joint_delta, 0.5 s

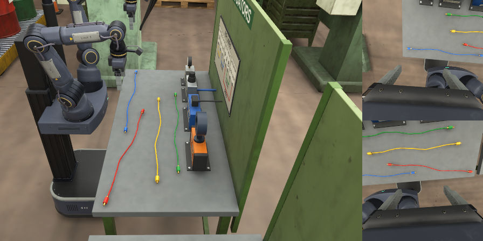R joints 17 -7 20 91 -18 97 1, 329 -299 358, 0 0 -100, 0 -100 0, 110. L joints 32 -8 35 84 -16 103 -1, 325 299 395, 0 0 -100, 0 -100 0, 110. Torso joints 493. Base. Camera 518 -1434 1027, 6 79 -62, 100 -4 5

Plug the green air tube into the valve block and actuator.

R518506490520491433586460 L407516445540480438651460 B500500500
